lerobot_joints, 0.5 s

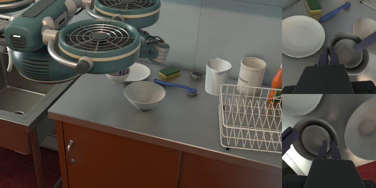R joints 63 49 -68 111 74 -92 98, 328 -176 130, 4 7 -100, -64 -76 -8, 9. L joints 57 12 -71 76 74 -48 -1, 400 -117 129, 18 -71 -68, -83 -48 29, 5. Torso joints 641. Camera -1194 -598 1031, 82 18 -54, 23 -97 3
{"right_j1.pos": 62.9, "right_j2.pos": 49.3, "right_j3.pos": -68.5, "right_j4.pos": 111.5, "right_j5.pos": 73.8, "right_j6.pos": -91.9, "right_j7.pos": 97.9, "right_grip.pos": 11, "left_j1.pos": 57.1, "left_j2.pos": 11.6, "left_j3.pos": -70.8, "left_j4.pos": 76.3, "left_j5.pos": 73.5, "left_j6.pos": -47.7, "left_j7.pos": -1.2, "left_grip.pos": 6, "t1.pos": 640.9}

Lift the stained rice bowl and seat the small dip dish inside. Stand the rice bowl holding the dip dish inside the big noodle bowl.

{"right_j1.pos": 66.8, "right_j2.pos": 52.0, "right_j3.pos": -65.0, "right_j4.pos": 115.1, "right_j5.pos": 79.6, "right_j6.pos": -97.0, "right_j7.pos": 98.9, "right_grip.pos": 12, "left_j1.pos": 57.2, "left_j2.pos": 11.7, "left_j3.pos": -70.6, "left_j4.pos": 76.3, "left_j5.pos": 73.9, "left_j6.pos": -47.8, "left_j7.pos": -1.5, "left_grip.pos": 0, "t1.pos": 641.0}
